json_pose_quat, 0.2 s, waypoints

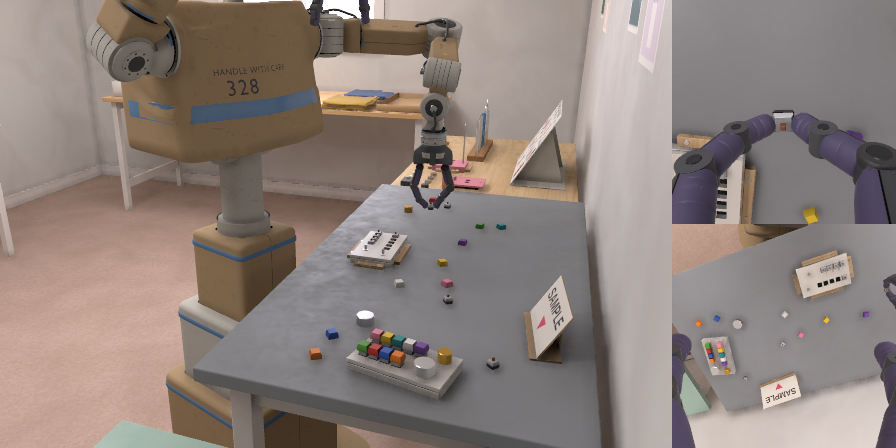R 283 28 1355, 0 0 -100, 0 100 0, 126, tips 0 -74 146, 0 74 147. L 315 331 921, 0 1 -100, 86 50 1, 10, tips 0 13 146, 0 -13 147. Base. Camera 1047 -897 1378, -61 72 -34, 77 64 -1
{"right": {"position": [0.283, 0.028, 1.355], "rotation": [0.002, 0.000, -1.000, 0.001], "gripper": 0.126, "thumb": [0.000, -0.074, 0.146], "index": [0.000, 0.074, 0.147]}, "left": {"position": [0.315, 0.331, 0.921], "rotation": [0.002, -0.498, -0.867, -0.005], "gripper": 0.010, "thumb": [0.000, 0.013, 0.146], "index": [0.000, -0.013, 0.147]}, "base": [0.000, 0.000, 0.000]}

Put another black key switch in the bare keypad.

{"right": {"position": [0.283, 0.028, 1.356], "rotation": [0.001, 0.000, -1.000, 0.000]}, "left": {"position": [0.308, 0.274, 0.921], "rotation": [0.002, -0.502, -0.865, -0.001], "gripper": 0.000, "thumb": [0.000, 0.010, 0.144], "index": [0.000, -0.008, 0.145]}}
